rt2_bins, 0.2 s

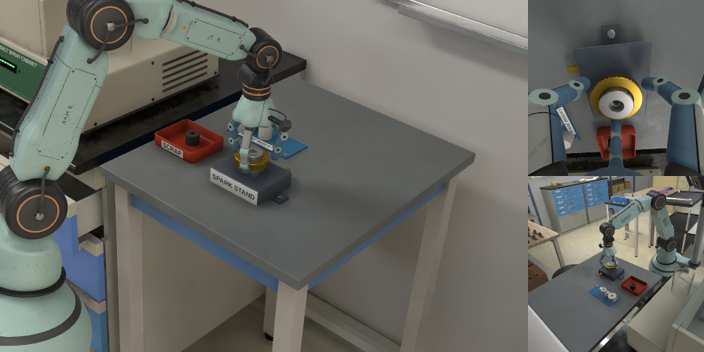R 422 -170 72, 0 0 -100, -80 59 0, 83, tips 0 -50 146, 43 24 146, -43 25 146. Base. Camera -867 -1190 1058, 67 51 -53, 64 -77 6

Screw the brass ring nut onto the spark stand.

0 128 128 128 128 128 128 123 128 132 128 124 126 128 131 126 128 128 128 128
